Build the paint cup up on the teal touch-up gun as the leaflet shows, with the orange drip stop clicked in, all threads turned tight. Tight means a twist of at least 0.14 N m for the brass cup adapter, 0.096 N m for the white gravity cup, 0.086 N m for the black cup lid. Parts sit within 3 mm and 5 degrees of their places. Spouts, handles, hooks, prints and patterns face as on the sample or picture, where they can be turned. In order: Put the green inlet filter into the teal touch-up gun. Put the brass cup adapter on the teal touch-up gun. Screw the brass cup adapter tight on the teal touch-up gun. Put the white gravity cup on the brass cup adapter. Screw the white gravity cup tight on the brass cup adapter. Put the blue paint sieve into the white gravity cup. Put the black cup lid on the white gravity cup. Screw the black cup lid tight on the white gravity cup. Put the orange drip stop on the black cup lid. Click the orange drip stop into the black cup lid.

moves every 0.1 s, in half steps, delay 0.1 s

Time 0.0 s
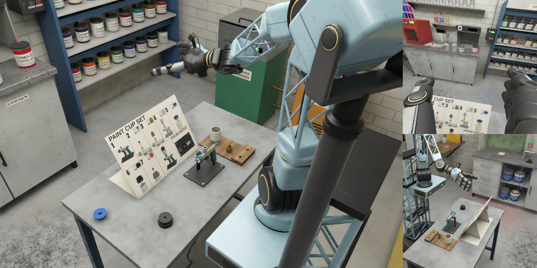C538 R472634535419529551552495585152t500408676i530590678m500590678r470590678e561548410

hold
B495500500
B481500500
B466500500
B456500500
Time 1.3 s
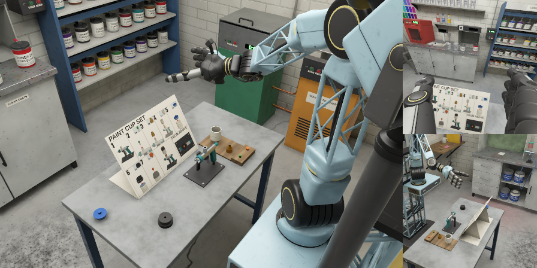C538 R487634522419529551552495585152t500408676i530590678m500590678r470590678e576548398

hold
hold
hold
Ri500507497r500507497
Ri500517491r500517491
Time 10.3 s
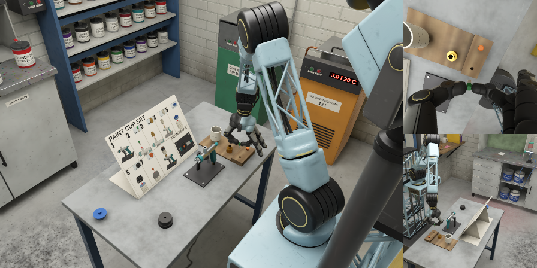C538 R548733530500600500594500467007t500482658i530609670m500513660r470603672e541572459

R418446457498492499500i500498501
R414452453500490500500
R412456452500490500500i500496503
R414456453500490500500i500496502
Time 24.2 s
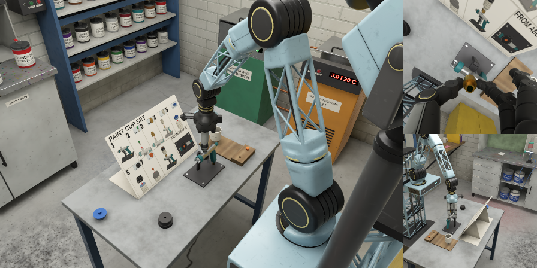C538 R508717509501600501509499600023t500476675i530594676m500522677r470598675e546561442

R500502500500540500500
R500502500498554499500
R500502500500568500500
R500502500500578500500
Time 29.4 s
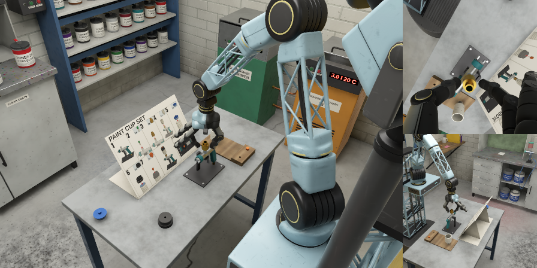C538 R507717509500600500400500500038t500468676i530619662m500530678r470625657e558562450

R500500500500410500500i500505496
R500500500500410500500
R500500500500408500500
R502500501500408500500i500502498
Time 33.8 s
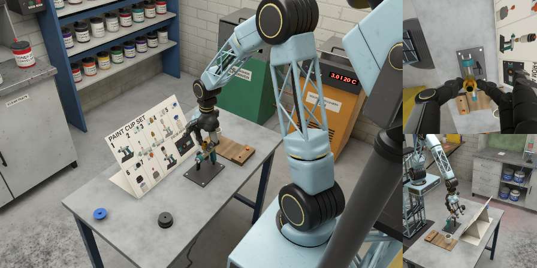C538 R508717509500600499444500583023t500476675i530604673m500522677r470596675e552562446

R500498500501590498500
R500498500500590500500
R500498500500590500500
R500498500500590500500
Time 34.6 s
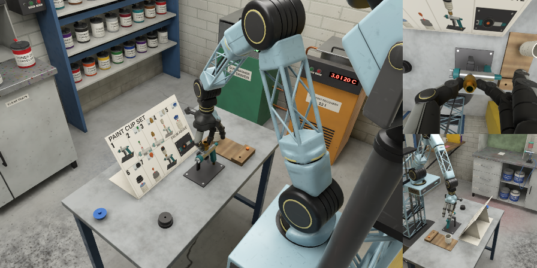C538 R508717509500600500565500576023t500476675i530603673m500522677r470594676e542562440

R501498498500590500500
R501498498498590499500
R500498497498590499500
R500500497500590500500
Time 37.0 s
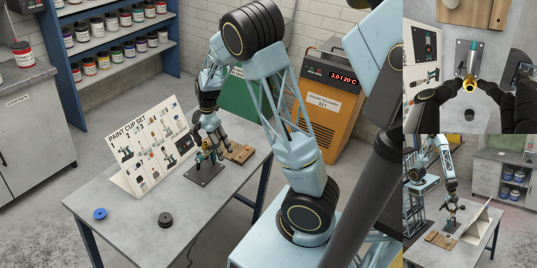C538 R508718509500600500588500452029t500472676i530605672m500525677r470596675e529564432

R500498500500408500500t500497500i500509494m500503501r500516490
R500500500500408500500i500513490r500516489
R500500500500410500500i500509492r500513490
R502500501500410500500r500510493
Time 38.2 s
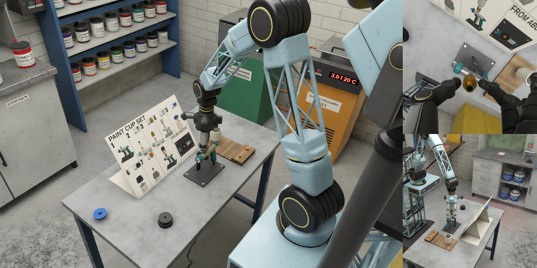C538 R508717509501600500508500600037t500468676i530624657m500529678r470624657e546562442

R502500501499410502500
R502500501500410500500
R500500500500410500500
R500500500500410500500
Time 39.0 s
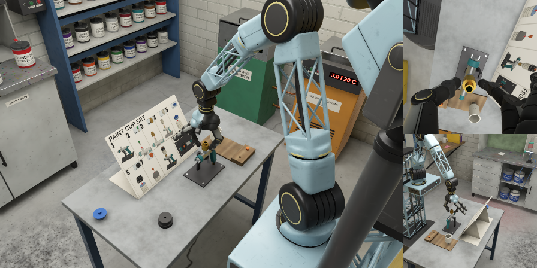C538 R508717509500600500405500532037t500468676i530624657m500529678r470624657e555562448

R500500500500410500500
R501498498499410502500e534504518
R501498498499410502500
R502500501500410500500
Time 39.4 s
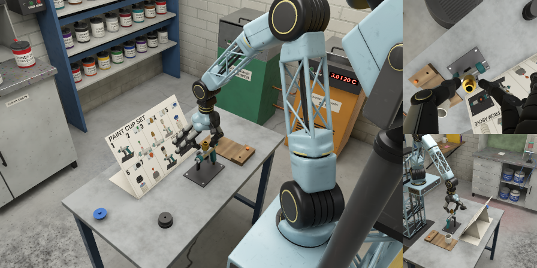C538 R508717509500600500405500467037t500468676i530624657m500529678r470624657e561563452

R500502500500410500500
R500500500500410500500
R502500501500410500500
R500500500500408500500
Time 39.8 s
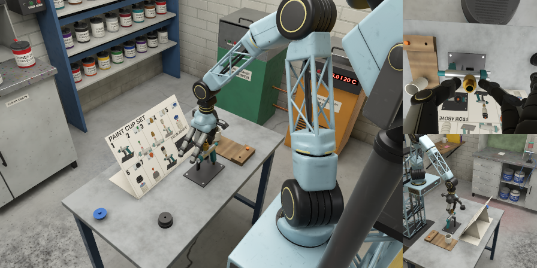C538 R508717509500600500445500416037t500468676i530624657m500529678r470624657e567564456

R500500500500408500500
R500500500498410499500e539514528
R501500498498412499500
R500500500500422500500
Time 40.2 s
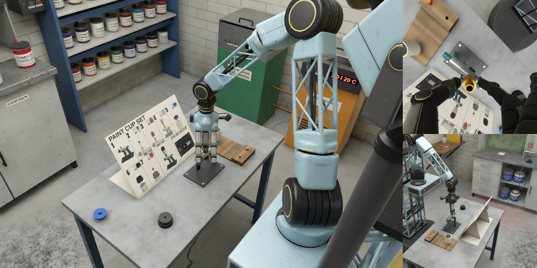C538 R508717509501600500509500400037t500468676i530624657m500529678r470624657e574566461

R500500500499438502500
R500500500499456502500
R502500501500472500500
R500500500500486500500
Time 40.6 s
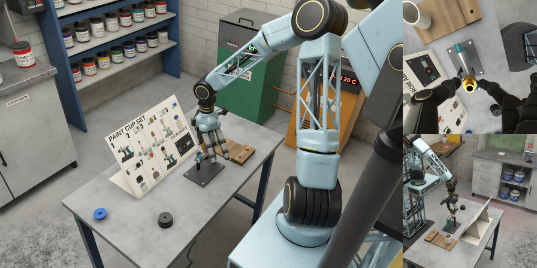C538 R508717509500600500548500412037t500468676i530624657m500529678r470624657e580569465

R498500499500496500500
hold
hold
R501498498500502500500t500502500m500498500
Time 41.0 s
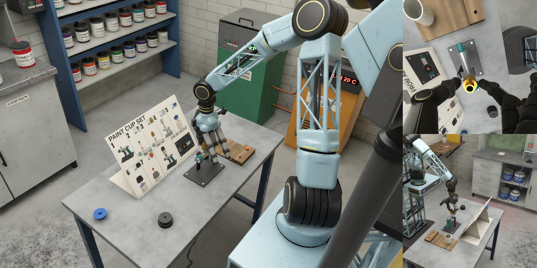C538 R508717509500600500552500414037t500468676i530624657m500529678r470624657e580569466

R500500500500504500500t500505500m500494500
R500500500500506500500
R500500500500506500500t500505500m500494500
R500500500500510500500t500505500m500494500
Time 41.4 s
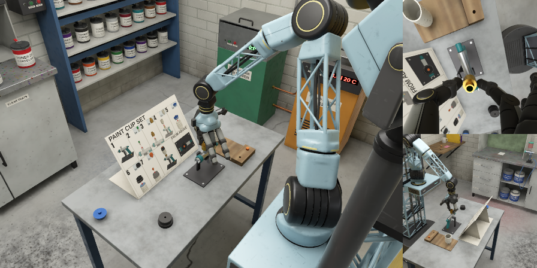C538 R508717509500600500549500413029t500472676i530624657m500524678r470624657e580569465

R500500500500518500500t500505500m500494500
R500500500500534500500t500504499i500499501m500493498r500499501
R500500500500550500500t500510496i500496504m500482493r500494505
R500500500500568500500t500517493i500493506m500472487r500493506
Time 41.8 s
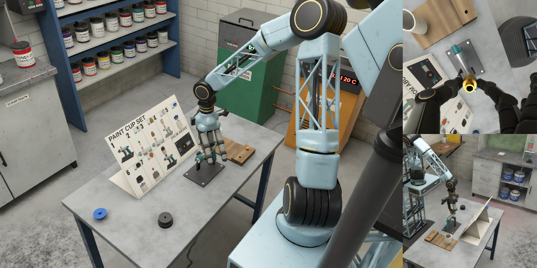C538 R508717509500600500532500405025t500474676i530624657m500523679r470624657e578568464

R500500500500582500500t500519492i500492506m500471486r500492506
R500498500501588498500t500519493i500492506m500470487r500492506
R500498500501590498500i500492506r500492506
R500498500500590500500i500492505r500492505
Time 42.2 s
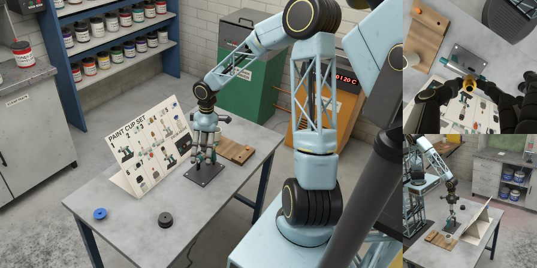C538 R508718509500600500474500403022t500475675i530615664m500521678r470615665e572566460

R500498500500590500500i500492505r500492505
R500498500500588500500i500492505r500492505
R500498500501588498500i500492505r500492505
R500498500501590498500i500492505r500492505
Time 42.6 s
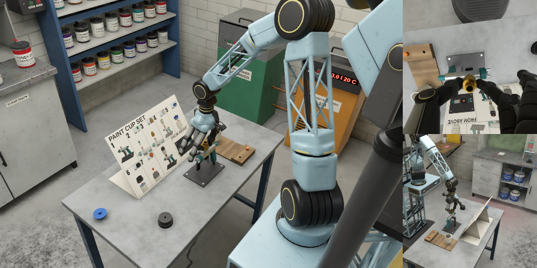C538 R508718509500600499421500439022t500475675i530606670m500521678r470605671e566564455

R500498500501590498500i500491504r500493504
R500498500500590500500i500492504
R500498500500590500500
R500498500500590500500
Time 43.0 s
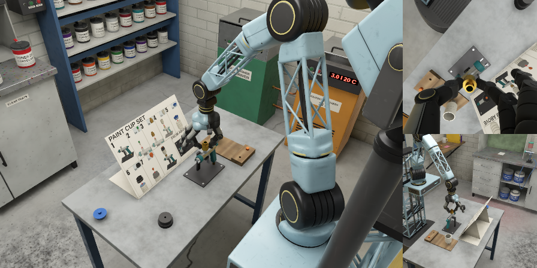C538 R508718509500600499400500500022t500475675i530596675m500521678r470598675e560563451

R500498500501588498500
R500498500501588498500
R500498500500590500500
R500498500500590500500
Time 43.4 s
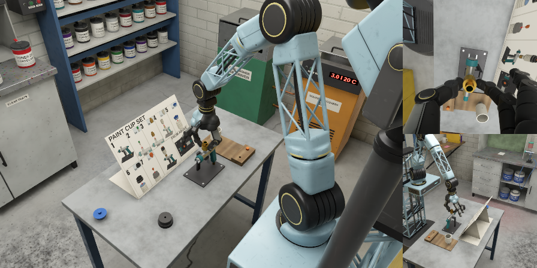C538 R508718509500600500420500560022t500475676i530595676m500521678r470598675e554562448

R500498500500590500500
R500498500501590498500
R500498500501590498500
R500498500500590500500
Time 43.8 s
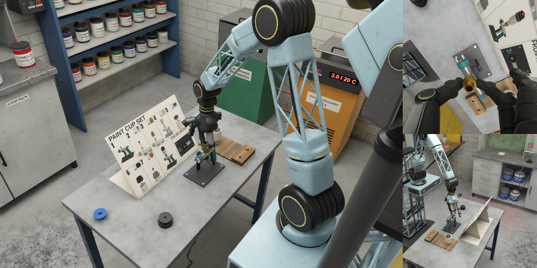C538 R508718509500600500473500596022t500475676i530595676m500521678r470598675e549562445

R500498500500590500500
R500500500500588500500
R498500499500588500500
R500498497500590500500e481500489
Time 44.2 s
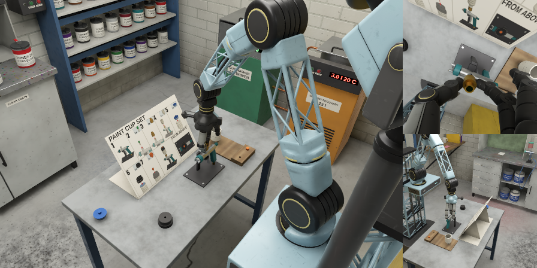C538 R508718510500600500537500593022t500475676i530595676m500521678r470598675e544562441

R498498499500590500500
R500500500500590500500
R498500499500590500500
R498498499500590500500
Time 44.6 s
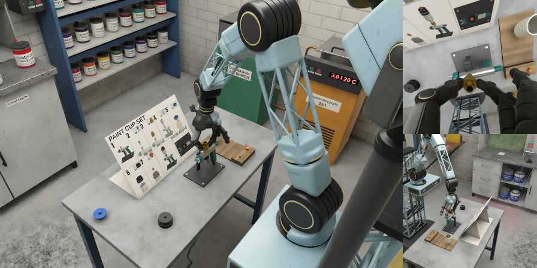C538 R508718509500600500586500551022t500475676i530595676m500521678r470598675e539562439

R498498499500588500500
R498500499500588500500
R498500499500590500500
R498500499500590500500
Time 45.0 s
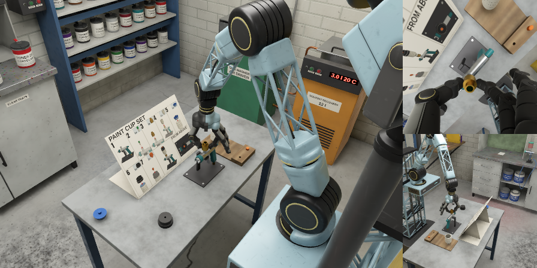C538 R508718509500600500599500489022t500476675i530595676m500522678r470598675e534563435

R498500499500588500500
R498500499500576500500
R498500499500562500500
R498500499500544500500
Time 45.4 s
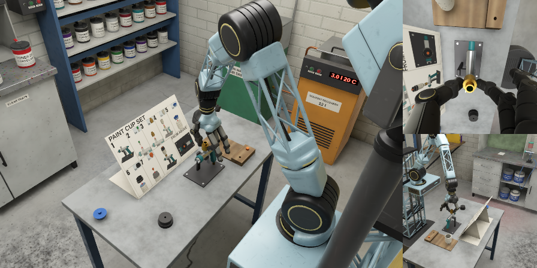C538 R508718509500600500576500435022t500476675i530595676m500522678r470598675e527564432

R498500499500530500500
R498500499500514500500
hold
hold
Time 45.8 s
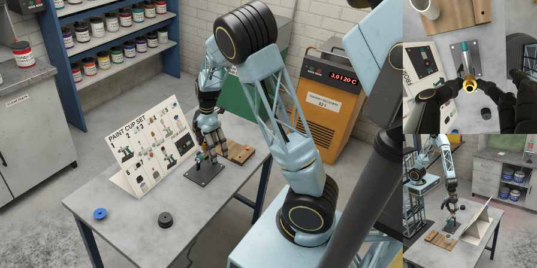C538 R508718509500600500562500422022t500476675i530595676m500522678r470598675e525565430

Rt500510497m500484495
R498500499500496500500t500501500m500499500
R498500499500492500500t500499500m500501500
R498500499500486500500
R501500498500474500500t500499499m500500499
R501500498500458500500t500499500
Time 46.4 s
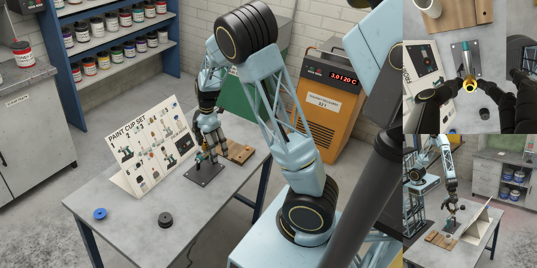C538 R508718509500600500566500425026t500474676i530595676m500524679r470598675e525565430

R502500501499436502500t500495500i500502499m500504500r500502499
R502500501499418502500t500493500i500515492m500507500r500514492e536492523
R502500501500410500500t500493500i500517491m500508500r500516490
R500498500500410500500t500497500i500520488m500504500r500516490
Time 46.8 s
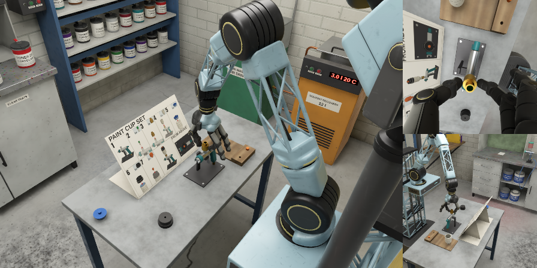C538 R508718509500600500591500459033t500470676i530598675m500527678r470601674e530564433

R498498499500410500500t500501500i500516489m500500499r500513490
R502500501500408500500t500501500i500513490m500498500r500512491
R502500501500408500500t500501500r500508493
R500500500499410502500i500505496
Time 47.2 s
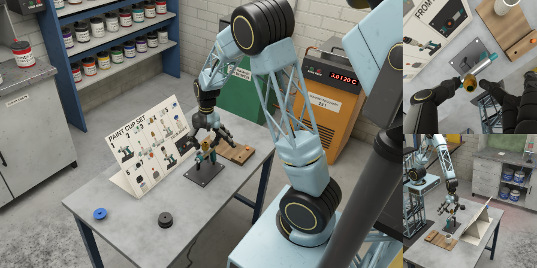C538 R508718509501600500597499524039t500468676i530620661m500530678r470619662e536563437

R500498500499410502500
R500498500500410500500r500501499
R500500500500410500500r500501499
R500502500500410500500
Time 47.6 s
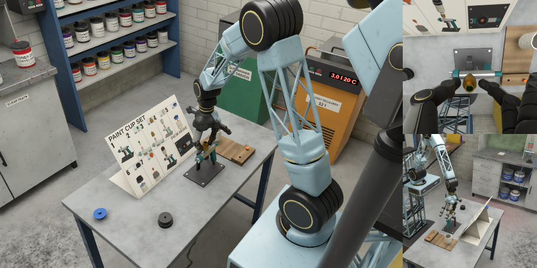C538 R508718509501600500562500579038t500468676i530624658m500529678r470624658e541562440

R502500501499408502500i500502498
R500498500499408502500
R498500499500410500500e531500519
R500500500500410500500
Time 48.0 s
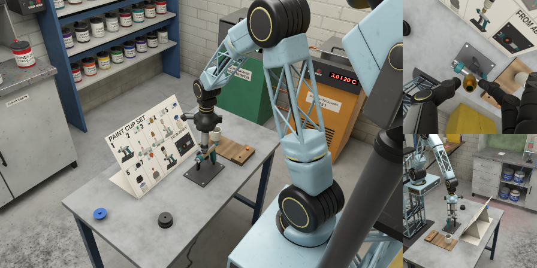C538 R508718509500600500500500600038t500468676i530623659m500529678r470624657e546562443

R500500500500410500500
R500500500499410502500
R498500499499410502500
R502500501500410500500
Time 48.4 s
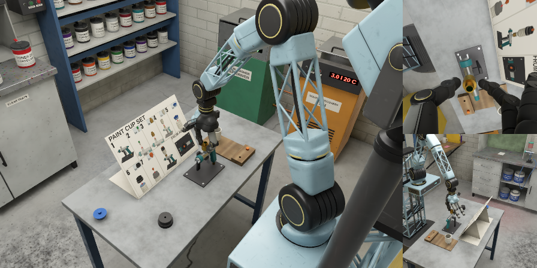C538 R507718509500600500439500579038t500468676i530623659m500529678r470624657e552562447

R500500500500410500500
R498500499500410500500
R500500500500408500500
R503500500500408500500
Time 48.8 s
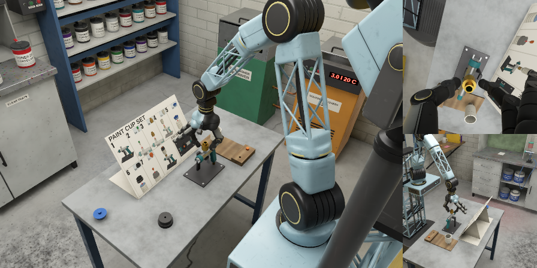C538 R507718509500600500403500525038t500468676i530623659m500529678r470624657e557562450

R501500498500410500500
R500500500500410500500
R500500500498410499500
R500500500498410499500
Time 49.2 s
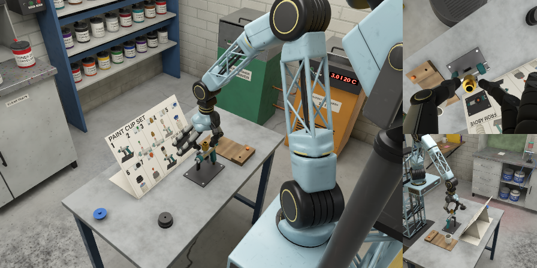C538 R508718509500600500408500460038t500468676i530623659m500529678r470624657e562563453

R500500500499410502500
R500500500499410502500
R502500501500410500500e536510525
R500500500500408500500
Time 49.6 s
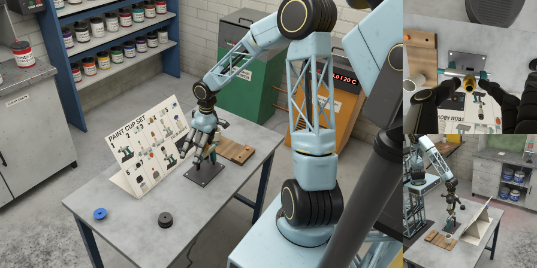C538 R508718509500600500452500412038t500468676i530623659m500529678r470624657e568565457

R501500498500408500500
R500500500500412500500
R500500500500424500500
R502500501500438500500
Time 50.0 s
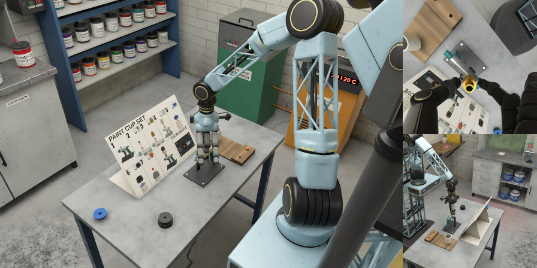C538 R508718509500600500517500401038t500468676i530623659m500529678r470624657e576567463

R503500500500454500500
R500500500500470500500
hold
R500500500500496500500
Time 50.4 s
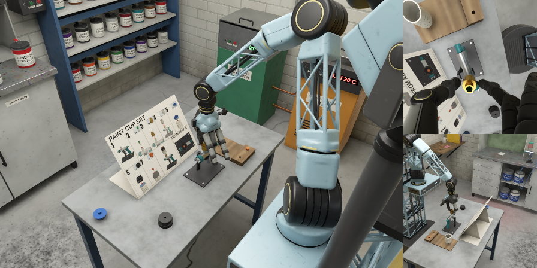C538 R508718509500600500550500414038t500468676i530623659m500529678r470624657e580569465

hold
R500500500
R500500500500502500500t500502500i500502498m500498500
Rt500505500m500495500
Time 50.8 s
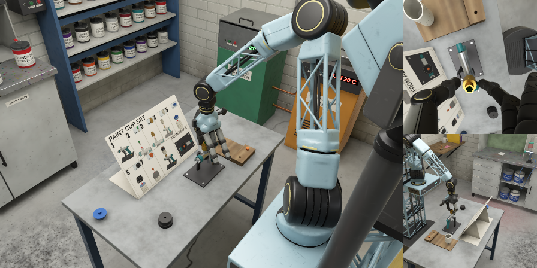C538 R508718509500600500552500415038t500468676i530623659m500529678r470624657e580569466

R500500500500504500500m500495500
R500500500500506500500t500505500m500495500
R500498500500506500500t500505500m500494500
R500498500500510500500t500505500
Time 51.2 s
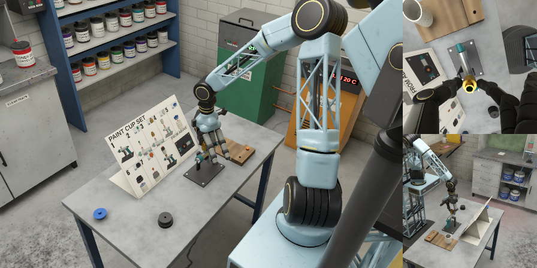C538 R508718509500600500550500413029t500472676i530622659m500525678r470624657e579569465

R498500499500518500500t500504499i500502498m500493498r500499501
R498500499500534500500t500512495i500499501m500480491r500494505
R498500499500550500500t500521491i500496504m500468484r500493506
R500500500500568500500t500523490i500492506m500465482r500492506
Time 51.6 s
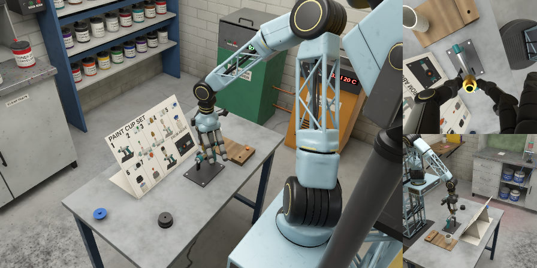C538 R508718509500600500537500407025t500474676i530621660m500523678r470623658e578568464

R500498500500582500500t500523490i500491507m500465483r500492506
R498498499500590500500t500523491i500492506r500492506
R498498499500590500500i500492505r500492505
R500498500500590500500i500494504r500492505
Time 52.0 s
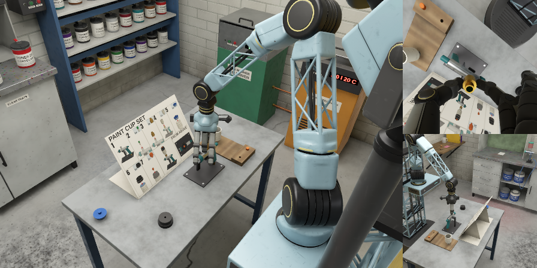C538 R508718509500600500482500402023t500475675i530613667m500522677r470614665e572566460

R500498500500590500500i500495503r500492505
R499498502501590498500i500494504r500492505
R499498502501590498500i500495503r500492505
R500498500502590501500r500491504
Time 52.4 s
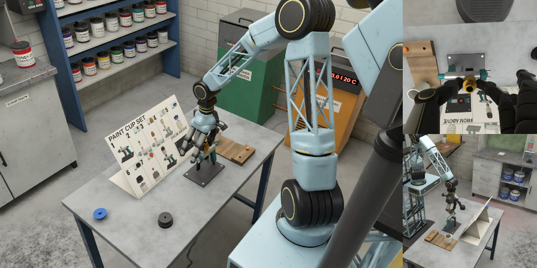C538 R508718509500600499426500433023t500475675i530606671m500522678r470604671e565564456

R500498500502590501500
R500498500500590500500
R499498502498590499500i500499500r500498501
R500498500500590500500
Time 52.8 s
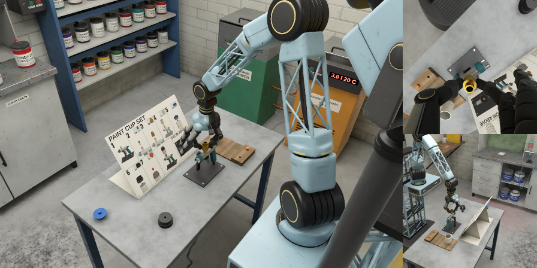C538 R508718509500600500400500492023t500475675i530602674m500522677r470595675e559563451

R500498500501590498500
R500498500501590498500i500497501
R500498500500590500500
R500498500500590500500i500496502
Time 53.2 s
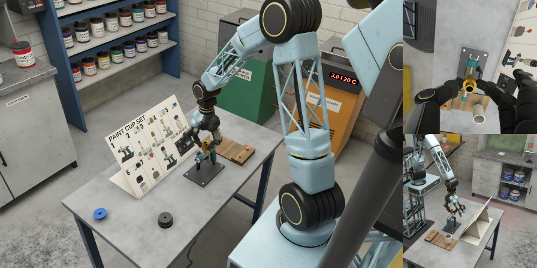C538 R508718509500600500416500555023t500475675i530600674m500522677r470595676e554562448

R500498500500590500500i500496502
R500498500500590500500e482500487
R500498500500590500500
R500498500500590500500
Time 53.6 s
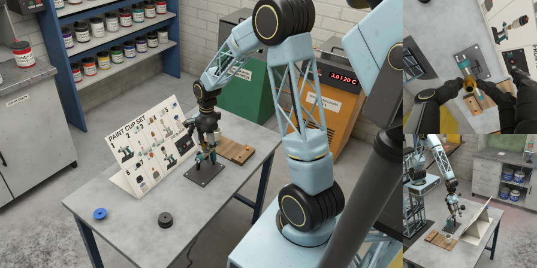C538 R508718509500600500467500594023t500475675i530596676m500522678r470595676e549562445

R500498500498590499500
R501498498498590499500
R501498498501590498500
R501498498501590498500
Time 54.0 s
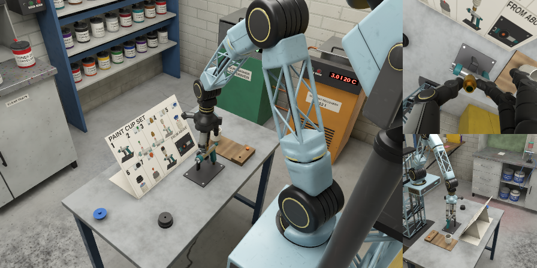C538 R508718510500600499531501595023t500475675i530595676m500522677r470595676e544562442

R500498500500590500500
R500498500500590500500
R500498497500590500500
R500498497500590500500
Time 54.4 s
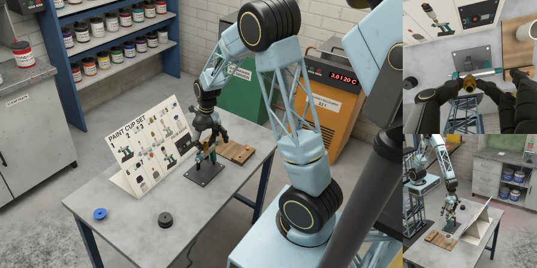C538 R508718510500600500583500556022t500476675i530595676m500521677r470595676e539562439

R500498500500590500500
R500498500500580500500
R500500500500566500500
R499500504500546500500
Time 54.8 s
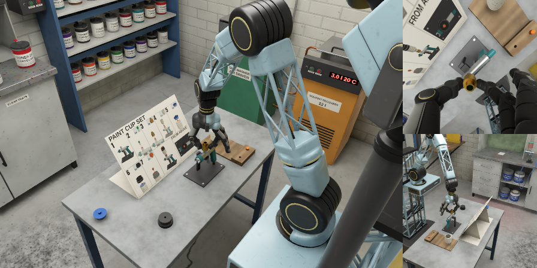C538 R508718509500600500600500498022t500476675i530595676m500521677r470595676e533563435

R500500506500530500500
R500500503500516500500
R500500503
hold
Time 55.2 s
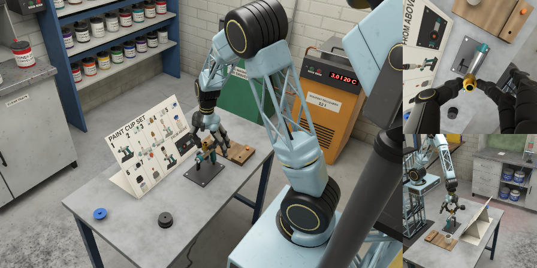C538 R508718509500600500596500474022t500476675i530595676m500522677r470595676e531564434

hold
R500500503500502500500t500517494m500473489
R500500503500504500500t500506498m500490497
Rt500499500m500500501
Rm500501500
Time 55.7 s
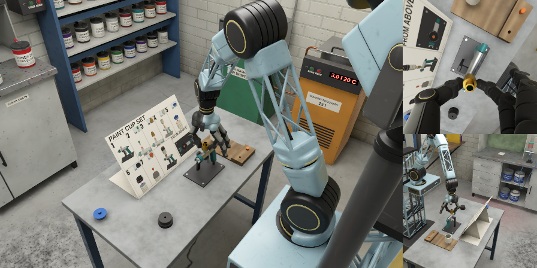C538 R508718509500600500596499473023t500476675i530595676m500522678r470595676e531564434

Rt500499500
R500500500t500499500m500500499
R500494500t500497500m500502500
R500484500t500493500i500510495m500507500r500510495
